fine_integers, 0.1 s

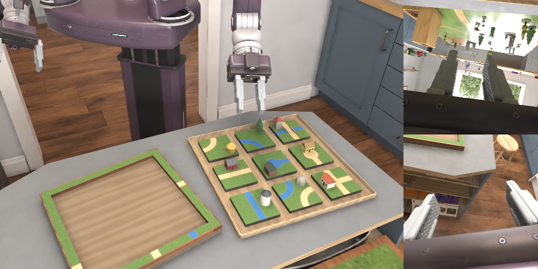R 287 -177 211, 70 51 -50, 71 -56 43, 94. L 294 487 222, 77 30 -56, -41 91 -7, 37. Base. Camera 993 633 688, -74 -28 -61, -35 94 0
28714,-17687,21077,-22464,-14535,-15473,9400,29432,48720,22169,-4921,21171,1680,3715,0,0,0

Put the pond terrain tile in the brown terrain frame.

28730,-17691,21066,-22466,-14534,-15486,9400,28836,51735,17657,-6108,21638,2392,3715,-2,-2,-4
